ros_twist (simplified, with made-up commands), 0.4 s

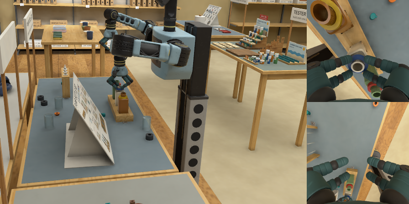R 300 -406 250, 0 0 -100, -98 -21 0, 34, tips 19 -25 110, 19 25 110, -19 25 110, -19 -25 109. L 301 -24 122, -3 1 -100, 87 -49 -3, 20, tips 19 18 108, 19 -18 109, -19 -18 109, -19 19 109. Base. Camera 593 1729 728, -25 -90 -35, -97 25 5

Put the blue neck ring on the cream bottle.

right_twist: {linear: {x: 0.000, y: 0.000, z: 0.000}, angular: {x: 0.00, y: 0.00, z: 0.00}}
right_gripper: {position: 0.035}
right_thumb: {thumb_x: 0.000, thumb_y: 0.000, thumb_z: 0.000}
right_index: {index_x: 0.000, index_y: 0.000, index_z: 0.000}
right_middle: {middle_x: 0.000, middle_y: 0.000, middle_z: 0.000}
right_ring: {ring_x: 0.000, ring_y: 0.000, ring_z: 0.000}
left_twist: {linear: {x: 0.000, y: 0.000, z: -0.017}, angular: {x: 0.00, y: 0.00, z: 0.00}}
left_gripper: {position: 0.006}
left_thumb: {thumb_x: 0.000, thumb_y: 0.000, thumb_z: 0.000}
left_index: {index_x: 0.000, index_y: 0.000, index_z: 0.000}
left_middle: {middle_x: 0.000, middle_y: 0.000, middle_z: 0.000}
left_ring: {ring_x: 0.000, ring_y: 0.000, ring_z: 0.000}
cmd_vel: {linear: {x: 0.000, y: 0.000}, angular: {z: 0.000}}
